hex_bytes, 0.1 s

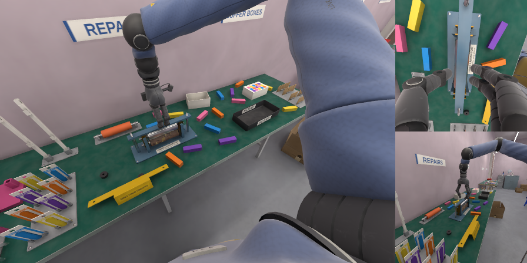R -176 453 529, 0 100 0, 52 0 -85, 39, tips 0 -31 177, 15 30 178, -15 30 178. Base. Camera 1371, 0 71 71, 100 0 0

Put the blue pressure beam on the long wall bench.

80180785A800800800BE2800800800800800800800800800800800800
